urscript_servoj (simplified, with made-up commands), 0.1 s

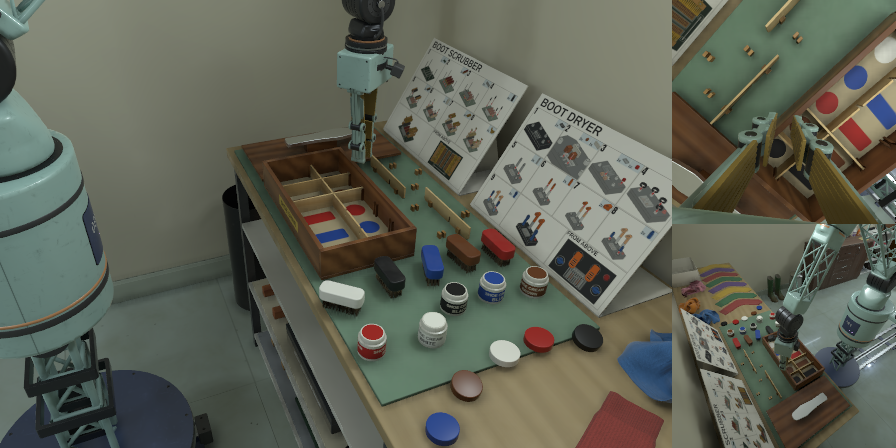R joints -4 45 111 -1 25 56, 749 46 928, -1 -1 -100, -78 -62 1, 24. Torso joints 222. Base. Camera 229 -1028 1525, 32 76 -56, 92 -39 0
servoj([-0.0669, 0.7864, 1.9353, -0.0137, 0.4308, 0.9799])
rq_move(220)
set_torso([0.222])
set_base([0.000, 0.000, 0.0000])

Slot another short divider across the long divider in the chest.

servoj([-0.0736, 0.8034, 1.8872, -0.0016, 0.4500, 1.1325])
set_base([0.000, 0.000, 0.0002])
